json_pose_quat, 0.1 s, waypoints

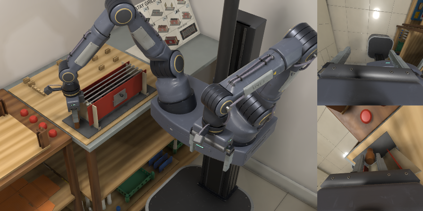R 394 -406 79, 0 0 -100, -59 -81 0, 33. L 386 222 276, 0 0 -100, 0 -100 0, 110. Base. Camera 1134 625 1178, -59 -48 -64, -64 77 2
{"right": {"position": [0.394, -0.406, 0.079], "rotation": [0.001, -0.951, 0.308, 0.002], "gripper": 0.033}, "left": {"position": [0.386, 0.222, 0.276], "rotation": [0.000, 1.000, 0.000, -0.001], "gripper": 0.110}, "base": [0.000, 0.000, 0.000]}

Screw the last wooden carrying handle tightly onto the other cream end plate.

{"right": {"position": [0.394, -0.405, 0.078], "rotation": [0.002, -0.985, 0.172, 0.002]}, "left": {"position": [0.387, 0.223, 0.276], "rotation": [0.000, 1.000, 0.000, 0.000]}, "base": [0.000, -0.001, -0.001]}
